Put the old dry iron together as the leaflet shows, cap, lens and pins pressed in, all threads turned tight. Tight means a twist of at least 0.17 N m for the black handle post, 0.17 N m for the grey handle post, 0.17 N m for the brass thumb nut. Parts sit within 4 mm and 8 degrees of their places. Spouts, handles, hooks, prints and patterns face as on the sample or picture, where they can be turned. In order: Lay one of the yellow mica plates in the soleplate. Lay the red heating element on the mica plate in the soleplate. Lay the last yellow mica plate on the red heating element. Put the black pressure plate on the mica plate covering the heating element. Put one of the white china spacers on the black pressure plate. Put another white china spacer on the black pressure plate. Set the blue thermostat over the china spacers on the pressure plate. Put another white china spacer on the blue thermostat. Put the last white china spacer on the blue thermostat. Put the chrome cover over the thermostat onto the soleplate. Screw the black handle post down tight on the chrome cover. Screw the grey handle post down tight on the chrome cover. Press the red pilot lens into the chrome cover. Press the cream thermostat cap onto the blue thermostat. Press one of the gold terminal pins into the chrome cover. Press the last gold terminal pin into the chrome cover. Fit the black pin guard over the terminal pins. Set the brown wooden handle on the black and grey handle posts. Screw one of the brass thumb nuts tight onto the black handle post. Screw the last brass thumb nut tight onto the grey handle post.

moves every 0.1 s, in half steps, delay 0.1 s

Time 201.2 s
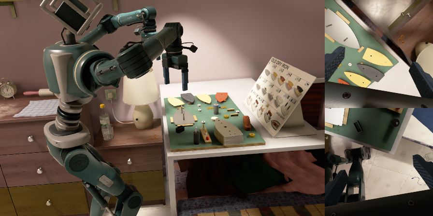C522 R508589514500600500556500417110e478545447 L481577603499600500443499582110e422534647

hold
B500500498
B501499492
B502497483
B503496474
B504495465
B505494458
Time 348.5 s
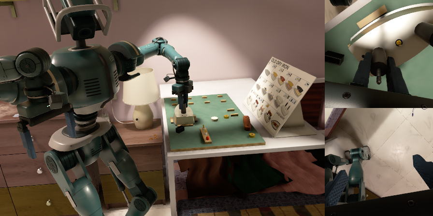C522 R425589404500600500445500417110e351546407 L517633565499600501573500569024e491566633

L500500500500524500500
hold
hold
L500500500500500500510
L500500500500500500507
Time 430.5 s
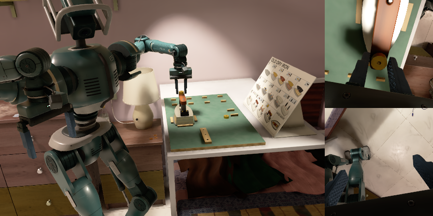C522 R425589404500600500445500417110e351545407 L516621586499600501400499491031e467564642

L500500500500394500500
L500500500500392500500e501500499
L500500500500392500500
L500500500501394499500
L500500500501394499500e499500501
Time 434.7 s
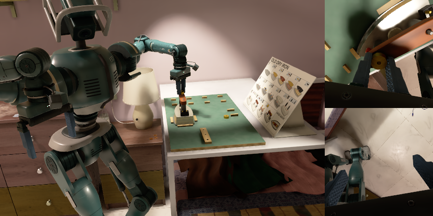C522 R425588404500600500445500417110e351545407 L516621586499600501427500432024e466564642

L501500499500608500500e499502501
L501500499500606500500
L501500499500606500500
L501500499500608500500e501504501
L501500499500608500500
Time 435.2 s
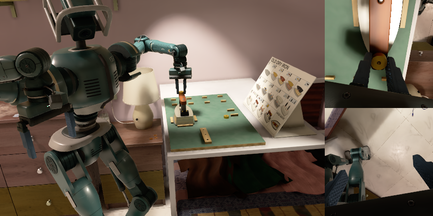C522 R425588404500600500445500417110e351545407 L516621586499600501403499524024e466564642

L501500499500606500500
L500500500500606500500e500504500
L500500500500606500500
L500500500500606500500
L500500500500606500500e499502501
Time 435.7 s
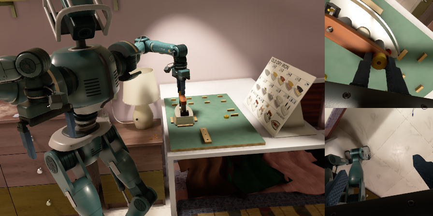C522 R425589404500600500445500417110e351545407 L516621586499600501467499594024e467565642

L500500500500608500500
L500500500500608500500e499504501
L500500500500600500500
L500500500500562500500
L500500500500522500500
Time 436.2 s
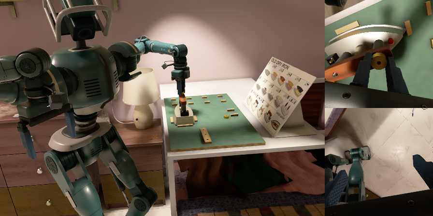C522 R425589404500600500445500417110e351545407 L516621586499600501559500580024e467565642

hold
L500500500500500500500
L500500500500500500510
L500500500500500500507
hold
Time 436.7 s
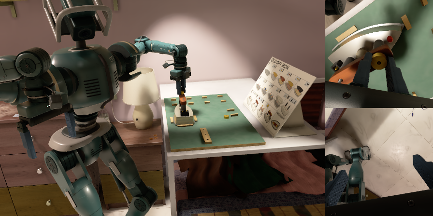C522 R425589404500600500445500417110e351545407 L516621586499600501567500574029e467565642

hold
L500500500500492500500
L500500500500456500500e499502501
L500500500500418500500
L500500500500398500500e499500501
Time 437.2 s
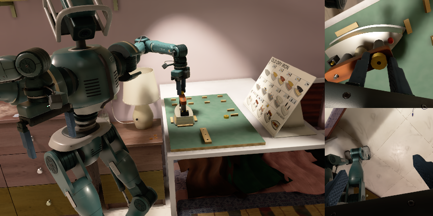C522 R425588404500600500445500417110e351545407 L516621586499600501549500587031e467565642

L500500500500394500500
L500500500500394500500e499502501
L500500500500394500500
L500500500500394500500
L500500500500394500500e500500500
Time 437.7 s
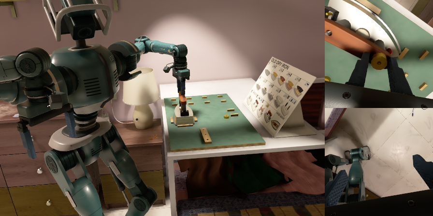C522 R425589404500600500445500417110e351545407 L516621586499600501455499589031e467565642

L500500500500394500500
L500500500500394500500
L500500500500394500500e500500500
L500500500500392500500
L500500500500392500500
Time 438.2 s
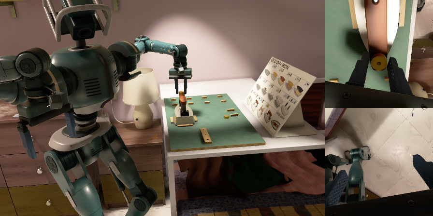C522 R425589404500600500445500417110e351545407 L516621586499600501401499512031e467564642

L500500500500394500500e500500500
L500500500500394500500
L500500500500394500500
L500500500500394500500e501500499
L500500500500394500500
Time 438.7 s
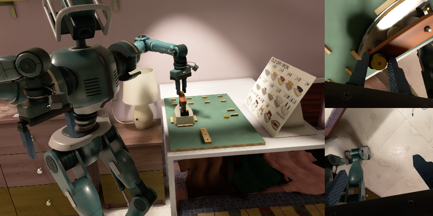C522 R425589404500600500445500417110e351545407 L516621586499600501436500424031e467563642

L500500500500394500500
L500500500500394500500e501500499
L500500500500394500500
L500500500500394500500
L500500500501394501500e501498501
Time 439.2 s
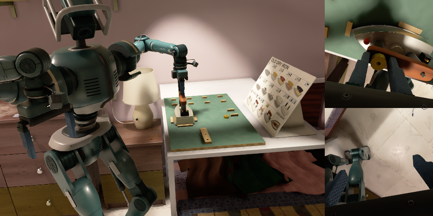C522 R425589404500600500445500417110e351545407 L516621586499600500528501404031e466563642

L500500500500394500500
L501500499500394500500e504504498
L500500500500394500500
L500500500500394500500
L500500500500394500500e501498499
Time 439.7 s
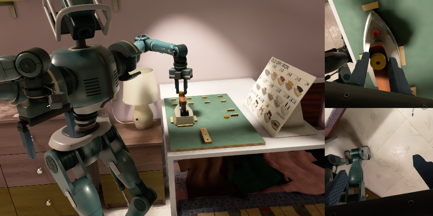C522 R425588404500600500445500417110e351545407 L516621586499600501596501470031e467563641

L500500500500394500500
L500500500500400500500
L500500500500436500500
hold
hold
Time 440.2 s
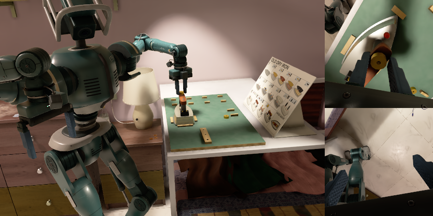C522 R425589404500600500445500417110e351545407 L516621586499600501589500546031e467561641

L500500500500500500484
Le499508501
hold
hold
hold
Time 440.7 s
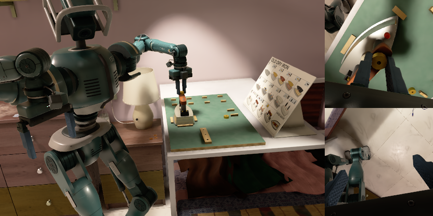C522 R425589404500600500445500417110e351545407 L516621586499600501589500546023e467563641

L500500500500500500492
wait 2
L500500500500544500500
L500500500500588500500
L500500500500606500500e504506498
L501500501500606500500
L501500501500606500500
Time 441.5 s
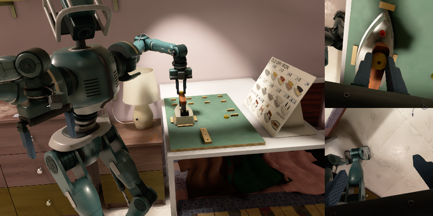C522 R425588404500600500445500417110e351545407 L516621586499600501600501496023e467563641

L503500500500606500500e504506498
L503500500500606500500
L503500500500606500500
L503500500500606500500
L503500500500606500500e500502500
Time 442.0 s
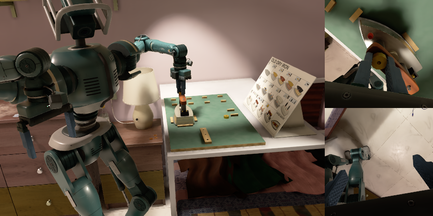C522 R425589404500600500445500417110e351545407 L515621586499600501552501415023e467563642

L503500500500606500500
L504500498500608500500e500506503
L504500498499608499500
L504500498499606499500
L503500497499606499500e499506501
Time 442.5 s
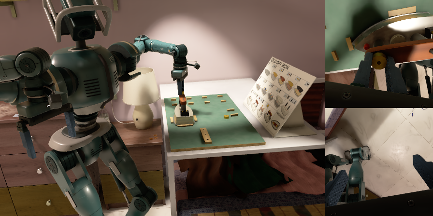C522 R425588404500600500445500417110e351545407 L515621586499600501457500410023e467563641

L503500497499606499500
L503500497499606499500
L503500497499608499500e500504500
L503500497500608500500
L503500497500606500500
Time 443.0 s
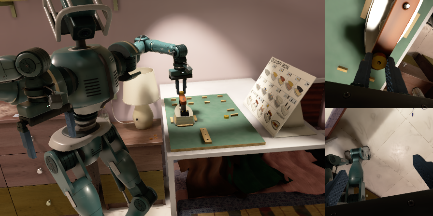C522 R425588404500600500445500417110e351545407 L516621586499600501401499486023e467564642

L501500496500606500500e501506501
L501500496499606501500
L500500497499608501500
L500500497500606500500
L500500497500606500500e499502501
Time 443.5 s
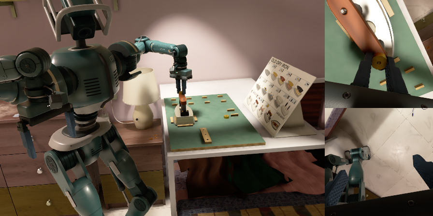C522 R425588404500600500445500417110e351545407 L516621586499600501433499575023e467564642

L500500497500608500500
L500500497500608500500e503506500
L500500497500606500500
L501500499500606500500
L500500500500600500500e501506499
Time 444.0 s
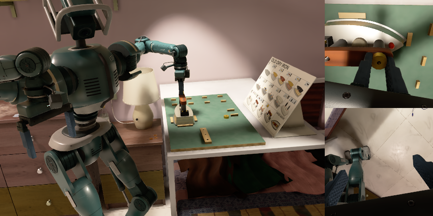C522 R425588404500600500445500417110e351545407 L516622586499600501526499597023e467565642

L500500500500562500500
L500500500500522500500
hold
hold
L500500500500500500510
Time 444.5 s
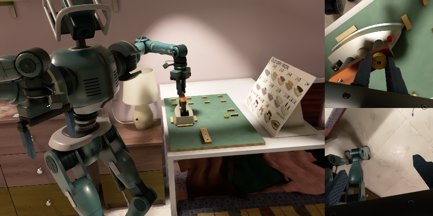C522 R425588404500600500445500417110e351545407 L516622586499600501567500574023e467566642

L500500500500500500508
hold
hold
L500500500500492500500
L500500500500456500500
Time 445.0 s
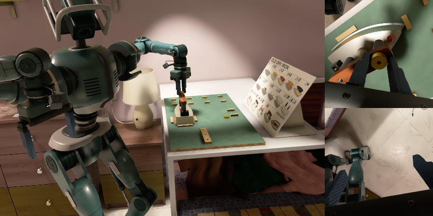C522 R425589404500600500445500417110e351545407 L516622586499600501567500574031e467566642

L500500500500418500500
L500500500500398500500e499500501
L500500500500394500500
L500500500500394500500
L501500499500394500500e503500500
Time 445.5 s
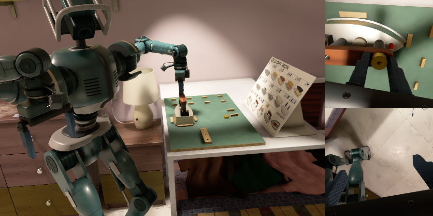C522 R425589404500600500445500417110e351545407 L516622586499600501503499600031e467565642

L500500500500394500500
L500500500500394500500
L500500500500394500500e499502501
L500500500500394500500
L500500500499394499500
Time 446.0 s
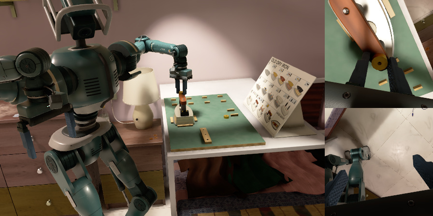C522 R425589404500600500445500417110e351545407 L516622586499600501418498558031e467564642

L500500500499394499500e499500499
L500500500500394500500
L500500500500394500500
L500500500500394500500e500502500
L500500500500394500500
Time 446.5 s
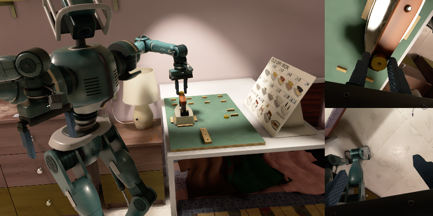C522 R425589404500600500445500417110e351545407 L516622586499600501407500464031e467564642

L500500500500392500500
L500500500500394500500
L500500500500394500500e499500501
L500500500500394500500
L500500500500394500500
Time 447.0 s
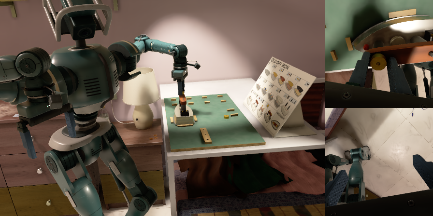C522 R425588404500600500445500417110e351545407 L516622586499600501479501402031e467563642

L500500500500394500500e500500500
L500500500500394500500
L500500500500394500500
L500500500500394500500e499498501
L500500500500394500500
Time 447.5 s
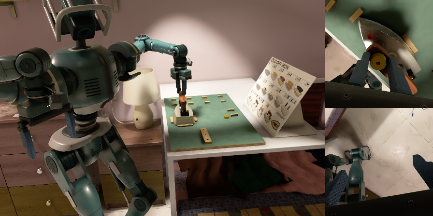C522 R425588404500600500445500417110e351545407 L516622586499600501570501429031e467562641

L500500500500392500500e499500501
L500500500500392500500
L500500500500394500500e499500501
L500500500500402500500
L500500500500438500500
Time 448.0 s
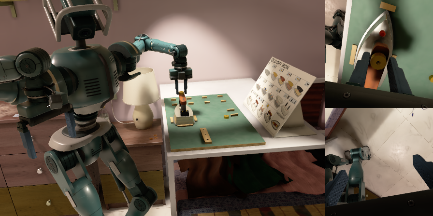C522 R425588404500600500445500417110e351545407 L516621586499600501598501520031e467562641

hold
L500500500500496500500
L500500500500500500484
hold
hold
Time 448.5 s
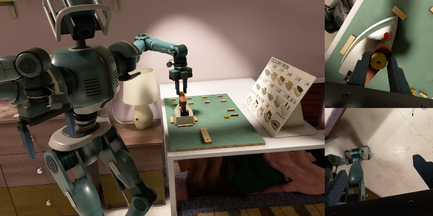C522 R425589404500600500445500417110e351545407 L516622586499600501589500546027e467562641

hold
hold
hold
L500500500500544500500e499504501
L500500500500588500500
L500500500500604500500e499506501
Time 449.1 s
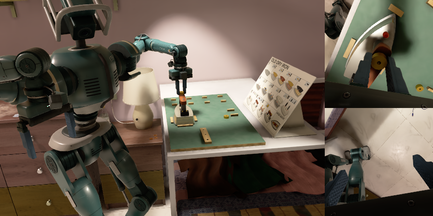C522 R425588404500600500445500417110e351545407 L516622586499600501597501525024e467562641

L501500501500606500500
L503500500500606500500
L503500500500606500500e504504498
L503500500500606500500
L503500500500606500500
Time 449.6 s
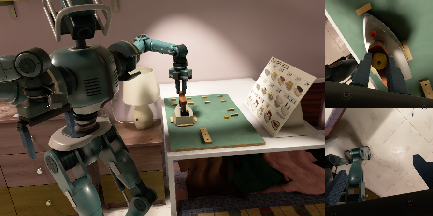C522 R425588404500600500445500417110e351545407 L516622586499600501575501434024e467563641

L503500500500606500500e499502501
L503500500500606500500
L503500500500606500500
L503500500500608500500e504504498
L504500498500608500500
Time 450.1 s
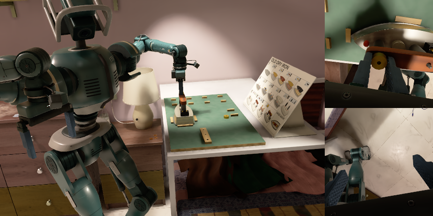C522 R425588404500600500445500417110e351545407 L515622586499600501486501401024e466563641

L504500498500606500500
L504500498500606500500e501504501
L503500497500606500500
L503500497500606500500
L503500497500608500500e501502501
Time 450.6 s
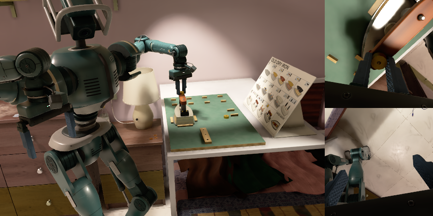C522 R425588404500600500445500417110e351545407 L516622586499600501410499457024e467564642

L503500497500608500500
L503500497500608500500e501506501
L503500497500606500500
L501500499500606500500
L500500497500608500500e499502501
